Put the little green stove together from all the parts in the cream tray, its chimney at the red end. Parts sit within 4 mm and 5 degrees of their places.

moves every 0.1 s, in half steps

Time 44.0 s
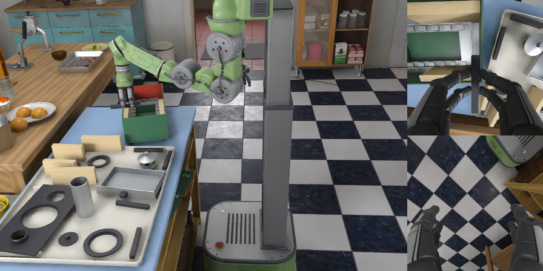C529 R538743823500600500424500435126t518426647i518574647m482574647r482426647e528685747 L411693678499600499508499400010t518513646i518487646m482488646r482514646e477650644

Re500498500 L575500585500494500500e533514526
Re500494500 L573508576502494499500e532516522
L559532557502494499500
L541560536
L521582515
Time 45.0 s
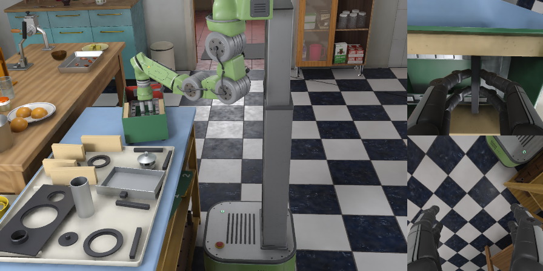C529 R538743823500600499424500435126t518426647i518574647m482574647r482426647e528685747 L426717694500600500513500401010t518513646i518487646m482488646r482514646e487665648

hold
hold
hold
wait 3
L501498496
hold
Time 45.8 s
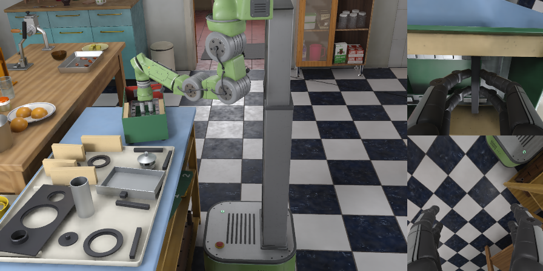C529 R538743823500600499424500435126t518426647i518574647m482574647r482426647e528685747 L426718694500600500513500401010t518513646i518487646m482488646r482514646e487665648

hold
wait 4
L504506499
L504514499500502502500
L505522497
L503522497
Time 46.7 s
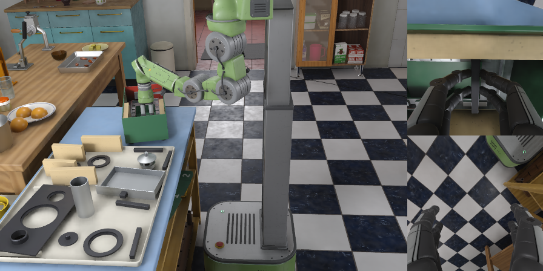C529 R538743823500600499424500435126t518426647i518574647m482574647r482426647e528685747 L426721693499600499512499401010t518513646i518487646m482488646r482514646e488667647

L502518499
L500508498
L502502499
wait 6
Lt500492497i500511496m500512495r500488495
Lt500501500i500501500m500501500r500499500
Li500499500m500499500r500501500
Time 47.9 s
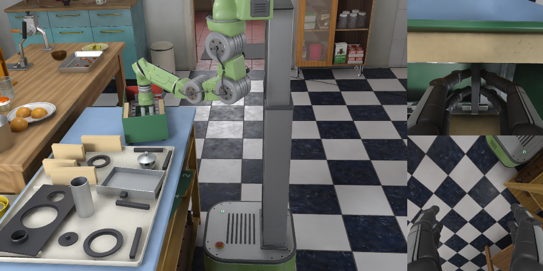C529 R538743823500600499424500435126t518426647i518574647m482574647r482426647e528685747 L426723694499600500512500401012t518515646i518486646m482487646r482515646e488668647

Lt500501500i500499500m500499500r500501500
Lt500501500i500498500m500499500r500501500
hold
Lr500500499
hold
L500494498
L500484498
L500478498
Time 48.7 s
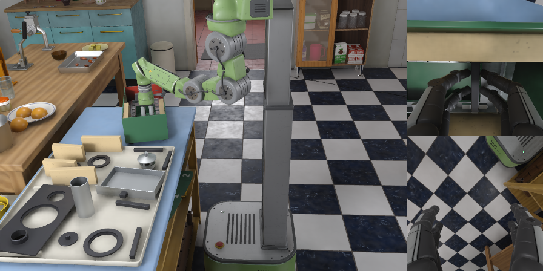C529 R538743823500600499424500435126t518426647i518574647m482574647r482426647e528685747 L426723693499600499512500401016t518516646i518484646m482485646r482516646e488667647

L502482499
L502488499i500499500m500498500r500501501
Lt500501500i500498500m500497500
hold
Lt500502500r500501500
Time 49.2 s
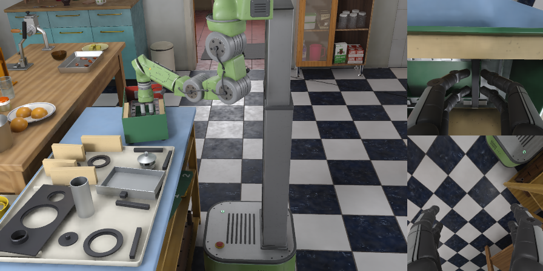C529 R538743823500600499424500435126t518426647i518574647m482574647r482426647e528685747 L426720694499600499512500401018t518517646i518483646m482483646r482517647e488666647

Lm500499500
L500492498t500506500i500494500m500494500r500506500
L500480498t500509500i500491500m500491500r500509500
L502456499
L502428499
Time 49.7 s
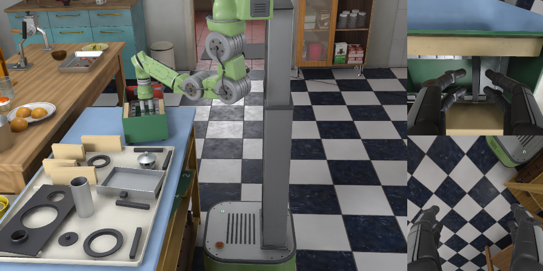C529 R538743823500600499424500435126t518426647i518574647m482574647r482426647e528685747 L426714694499600500512500401035t518526646i518475646m482475646r482525646e487664647

L499408498
L495400495m500499500r500501500
L478414487500502500500m500499500
L452442477500506498500
L426472464500510498500
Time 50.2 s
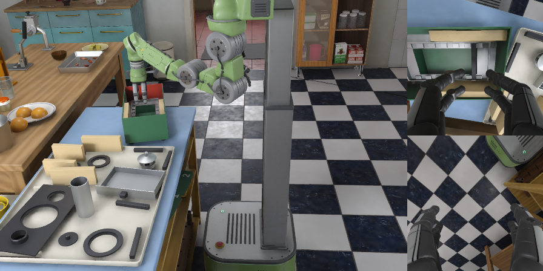C529 R539743823500600499424500435126t518426647i518574647m482574647r482426647e528685747 L421694692499600500510500400037t518527646i518474646m482473647r482527646e483652649

L407490450498512500500
L397498439500512500500
L395500431500512500500
L399500421500514502500
L400498415501514502500
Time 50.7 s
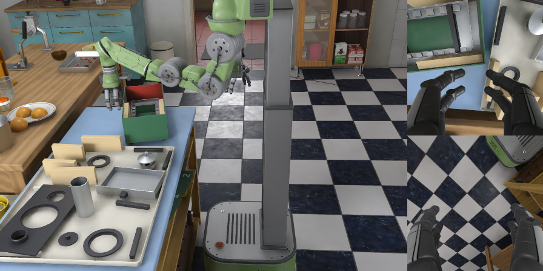C529 R538743823500600500424500435126t518426647i518574647m482574647r482426647e528685747 L393693674501600499497499400037t518527646i518474646m482473647r482527646e465648647

L411506416501512502500
L427518424501510502500
L448542441499508504500
L469568464
L490580483500502502500
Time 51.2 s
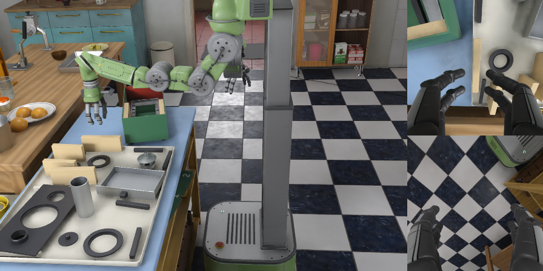C529 R538743823500600500424500435126t518426647i518574647m482574647r482426647e528685747 L378703660501600500491500400037t518527646i518474646m482473647r482527646e452650642

L497570493
L499548496
L501526496
L503510497
L502502499
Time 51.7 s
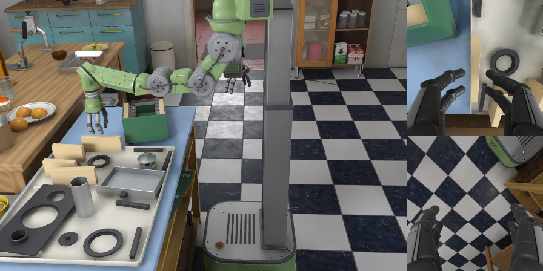C529 R538743823500600499424500435126t518426647i518574647m482574647r482426647e528685747 L378712659500600500490500400037t518527646i518474646m482473647r482527646e453655641

hold
hold
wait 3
L502508499
L502518499500502500500
L502530499
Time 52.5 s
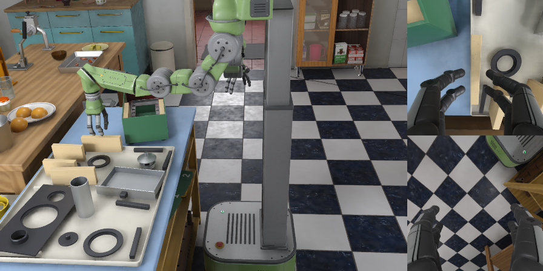C529 R538743823500600499424500435126t518426647i518574647m482574647r482426647e528685747 L378715659500600500490500401037t518527646i518474646m482473647r482527646e453656641

L500536498
L500536498
L501528496
L502518499
L502508499
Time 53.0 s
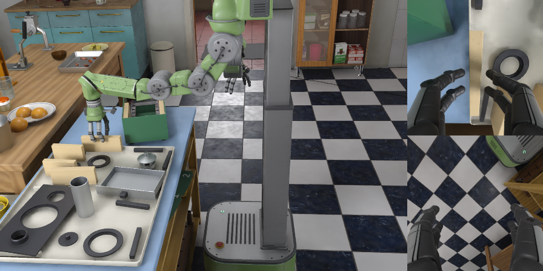C529 R538743823500600499424500435126t518426647i518574647m482574647r482426647e528685747 L378722659500600500490500401037t518527646i518474646m482473647r482527646e453659641

Le502514499
hold
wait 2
Lt500498500i500502500m500503500r500498500
Lt500493500i500508500m500508500r500492500
Lt500489500i500511500m500512500r500488500
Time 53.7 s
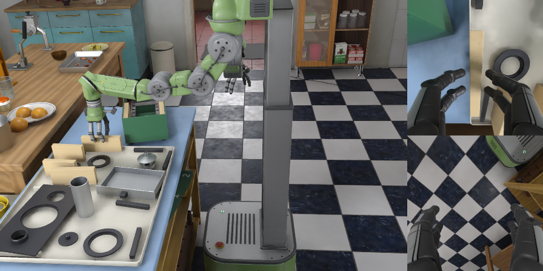C529 R538743823500600499424500435126t518426647i518574647m482574647r482426647e528685747 L378723659500600500490500401033t518525646i518475646m482475647r482525646e453660641

Lt500489500i500511500m500511500r500489500
Lt500496499i500507498m500508498r500493498
Lt500490496i500516493m500516493r500484493
Lt500483492i500526487m500526487r500474487
Lt500482491i500526487m500526486r500472486
